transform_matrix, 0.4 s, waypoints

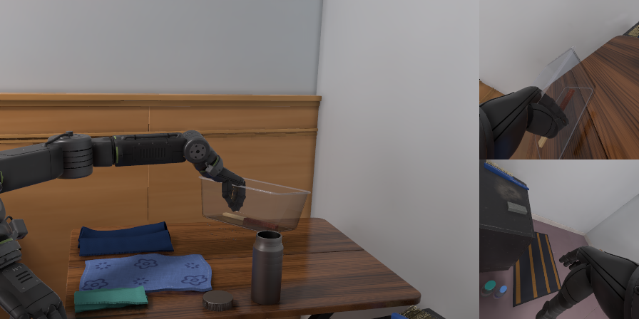R 406 65 697, 0 0 -100, 100 0 0, 81, tips 13 -10 103, 18 89 104, 3 90 105, -11 90 102, -24 88 86. L 374 819 685, 6 9 -99, -62 -78 -11, 0, tips 17 -37 102, 16 -47 104, 4 -41 105, -10 -41 102, -23 -42 92. Camera 877 -448 1098, -36 91 -21, 93 37 5
right matrix: 0.002 1.000 -0.003 0.406 1.000 -0.002 -0.001 0.065 -0.002 -0.003 -1.000 0.697; gripper: 0.081; thumb: 0.013 -0.010 0.103; index: 0.018 0.089 0.104; middle: 0.003 0.090 0.105; ring: -0.011 0.090 0.102; little: -0.024 0.088 0.086
left matrix: 0.786 -0.615 0.060 0.374 -0.618 -0.781 0.088 0.819 -0.008 -0.106 -0.994 0.685; gripper: 0.000; thumb: 0.017 -0.037 0.102; index: 0.016 -0.047 0.104; middle: 0.004 -0.041 0.105; ring: -0.010 -0.041 0.102; little: -0.023 -0.042 0.092

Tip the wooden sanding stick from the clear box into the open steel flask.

right matrix: 0.002 1.000 -0.001 0.406 1.000 -0.002 0.000 0.064 0.000 -0.001 -1.000 0.697
left matrix: 0.609 -0.793 -0.011 0.345 -0.794 -0.609 -0.004 0.774 -0.003 0.011 -1.000 0.706; thumb: 0.010 -0.064 0.084; index: 0.017 -0.027 0.093; middle: 0.004 -0.031 0.099; little: -0.023 -0.043 0.092
